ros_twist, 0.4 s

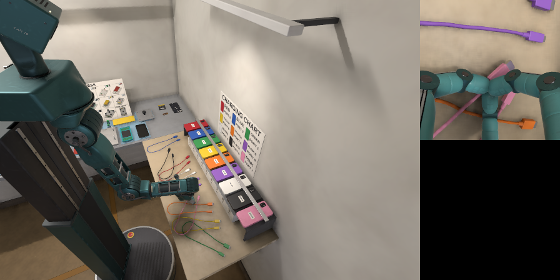R 400 132 16, 25 38 -89, 97 -10 23, 0, tips 0 -10 136, 5 3 134, -8 5 137. Base. Camera 445 -523 1016, 5 74 -67, 100 -4 3

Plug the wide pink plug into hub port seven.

twist: {linear: {x: 0.007, y: -0.002, z: 0.009}, angular: {x: 0.02, y: -0.01, z: -0.28}}
gripper: {position: 0.000}
thumb: {thumb_x: 0.000, thumb_y: 0.000, thumb_z: 0.000}
index: {index_x: 0.000, index_y: 0.000, index_z: 0.000}
middle: {middle_x: 0.000, middle_y: 0.000, middle_z: 0.000}
cmd_vel: {linear: {x: 0.000, y: 0.000}, angular: {z: 0.000}}
